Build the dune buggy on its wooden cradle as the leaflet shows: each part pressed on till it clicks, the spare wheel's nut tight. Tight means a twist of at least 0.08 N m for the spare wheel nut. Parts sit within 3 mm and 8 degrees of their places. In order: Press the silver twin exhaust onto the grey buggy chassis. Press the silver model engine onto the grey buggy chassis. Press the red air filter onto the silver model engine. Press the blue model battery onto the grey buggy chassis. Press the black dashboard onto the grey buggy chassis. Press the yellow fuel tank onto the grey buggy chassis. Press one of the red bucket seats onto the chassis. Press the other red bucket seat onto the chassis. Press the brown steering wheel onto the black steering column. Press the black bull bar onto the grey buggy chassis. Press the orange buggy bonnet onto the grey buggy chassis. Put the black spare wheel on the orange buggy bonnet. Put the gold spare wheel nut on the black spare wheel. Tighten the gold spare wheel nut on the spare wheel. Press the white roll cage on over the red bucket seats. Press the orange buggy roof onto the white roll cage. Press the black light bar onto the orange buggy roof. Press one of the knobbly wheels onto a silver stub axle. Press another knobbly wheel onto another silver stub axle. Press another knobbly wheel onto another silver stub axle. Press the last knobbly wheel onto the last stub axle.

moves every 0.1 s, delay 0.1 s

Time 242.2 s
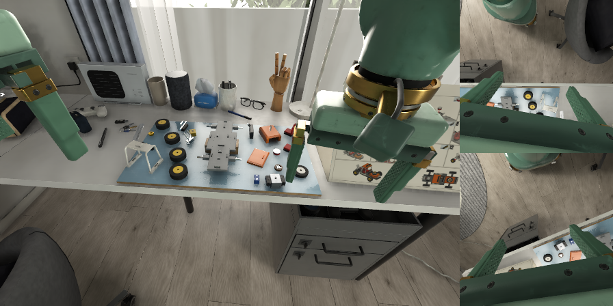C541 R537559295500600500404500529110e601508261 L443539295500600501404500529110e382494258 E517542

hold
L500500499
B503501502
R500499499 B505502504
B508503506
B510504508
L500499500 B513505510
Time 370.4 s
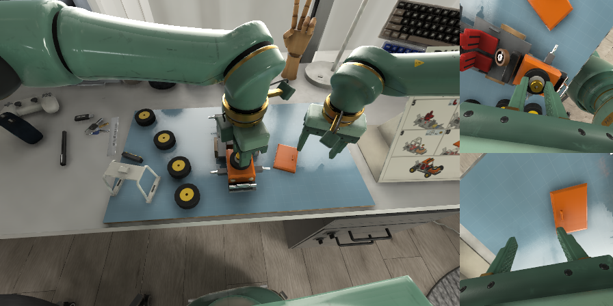C555 R554607321500600500404500529069e617532291 L506592309500600501551500414028e435528294 E491556

L500500500500439500500e499514501
L500500499500440500500
L500499499500440500500
L500499499500440501500
L500500500500440501500
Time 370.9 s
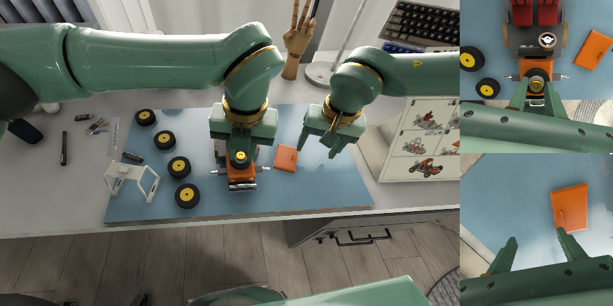C555 R554607322500600500404500529069e617532291 L506592309500600501600500496028e435534294 E491556

L500500500500440500500
L500500499500440500500e499518500
L500499499500440500500
L500500500500440500500
L500500500500440500500
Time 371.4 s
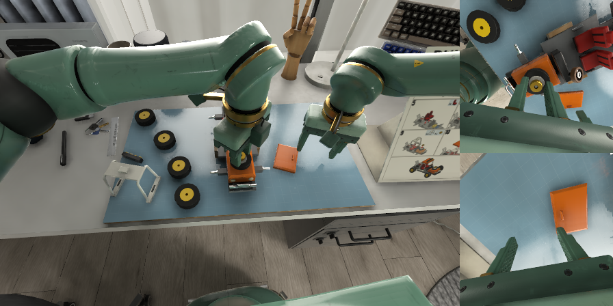C556 R554607321500600500404500529069e617532291 L506592309500600500550500587028e435542294 E491556

L500500499500440500500
L500499499500445501500
L500499499500464501500
hold
hold
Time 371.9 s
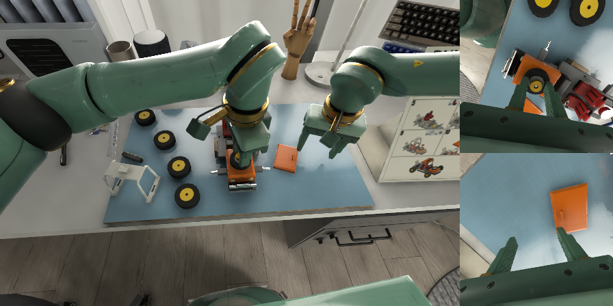C555 R554607321500600500404500529069e617532291 L505592309499600500465499594028e436548294 E491556

hold
L500500499500500500489
hold
hold
L500500500500500500497
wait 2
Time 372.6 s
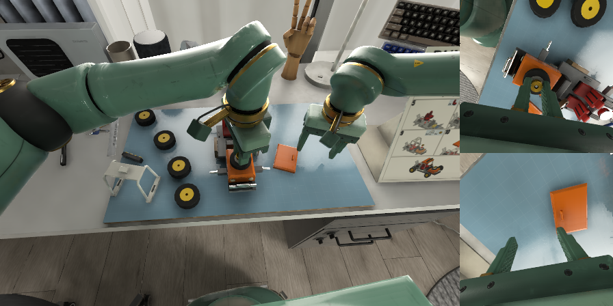C555 R554607321500600500404500529069e617532291 L506592309499600500465499594018e436548294 E491556

L500500500500514500500
L500500500500537500500
L499500500500553500496e497489501
L499500500500559500508
L499500500501560500500
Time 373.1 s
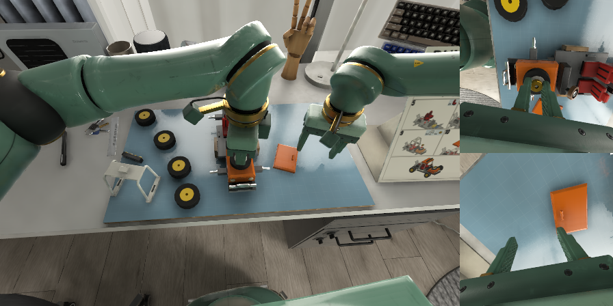C555 R554607321500600500404500529069e617532291 L506592309500600500520500598018e435545294 E491556

L500500500501560500500
L500500500500560500500
L500500500500561500500
L500500500500560500500
L500500500501560500500
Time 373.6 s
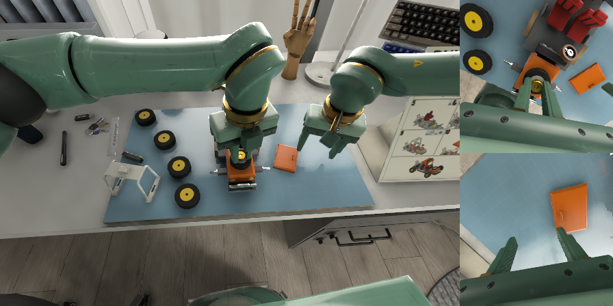C555 R554607321500600500404500529069e617532291 L506592309500600500596500526018e435537295 E491556

L500500500501561500500
L500500500500560500500
L500500500500560500500e501491499
L500500500500560500500
L500500500500561500500
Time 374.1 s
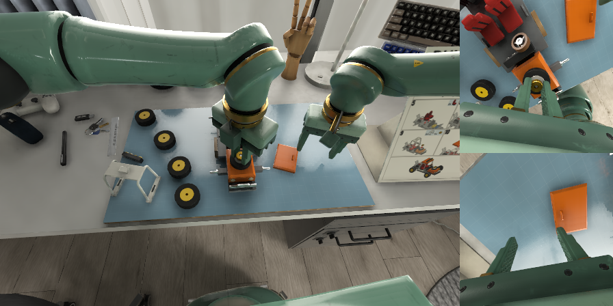C555 R554607322500600500404500529069e617532291 L506593309500600501559501419018e435529294 E491556

L501500500500560500500
L501500500500561500500
L501500500500561500500
L501500499500560500500
L501500499500560499500
